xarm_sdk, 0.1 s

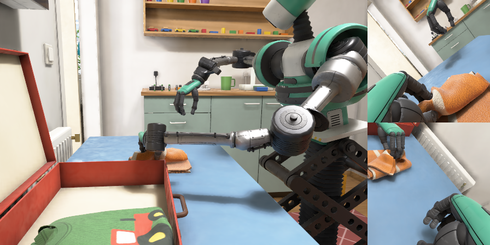R 453 -223 150, -1 0 -100, 94 34 -1, 28, tips 15 25 124, 21 68 125, 4 69 125, -13 69 122, -27 71 109. L 596 36 43, 2 -57 -82, -4 82 -57, 3, tips 16 -37 124, 23 -56 126, 8 -55 127, -13 -50 123, -27 -49 110. Base. Camera 630 948 304, -13 -98 -17, -99 13 1
right.set_servo_cartesian([452.5, -222.7, 150.0, -179.5, -0.2, 110.2])
right.set_gripper_position(249)
right.move_thumb(15.0, 25.2, 124.3)
right.move_index(20.6, 68.0, 125.3)
right.move_middle(4.2, 68.8, 125.2)
right.move_ring(-12.5, 69.0, 121.8)
right.move_little(-27.3, 70.5, 109.4)
left.set_servo_cartesian([596.0, 36.5, 43.3, -145.4, -0.4, -177.6])
left.set_gripper_position(30)
left.move_thumb(15.9, -37.2, 123.9)
left.move_index(22.5, -55.6, 126.2)
left.move_middle(7.6, -55.5, 126.9)
left.move_ring(-13.0, -49.7, 123.0)
left.move_little(-27.2, -48.9, 109.6)
base.move(0.0, 0.0, 0.0)

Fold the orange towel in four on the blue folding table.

right.set_servo_cartesian([452.4, -222.9, 149.7, -179.5, -0.2, 110.2])
right.set_gripper_position(247)
right.move_thumb(15.0, 24.7, 124.4)
right.move_index(21.0, 67.5, 125.3)
right.move_middle(4.2, 68.6, 125.2)
right.move_ring(-12.7, 68.4, 121.7)
right.move_little(-27.2, 70.6, 109.4)
left.set_servo_cartesian([596.2, 36.7, 43.7, -148.5, -0.1, -177.6])
left.set_gripper_position(0)
left.move_thumb(20.5, -75.6, 103.0)
left.move_index(19.1, -32.1, 114.3)
left.move_middle(5.2, -41.1, 119.4)
left.move_ring(-12.4, -46.8, 121.7)
left.move_little(-27.1, -48.8, 109.5)
base.move(-0.1, -0.1, 0.0)
